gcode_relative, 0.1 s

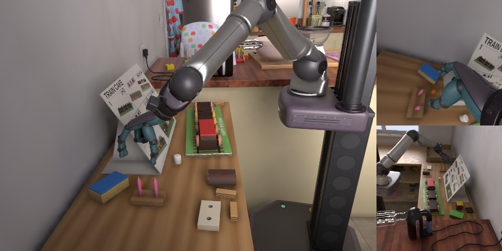R 524 523 119, 9 17 -98, 98 -16 6, 77, tips 15 1 124, 24 93 125, 7 93 125, -10 40 66, -21 39 60. Base. Camera 203 1124 494, 26 -88 -40, -96 -27 -4

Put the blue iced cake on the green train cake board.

G91 G1 X13.3 Y6.1 Z-6.7 A0.8 B0.4 C-1.4 S77.5
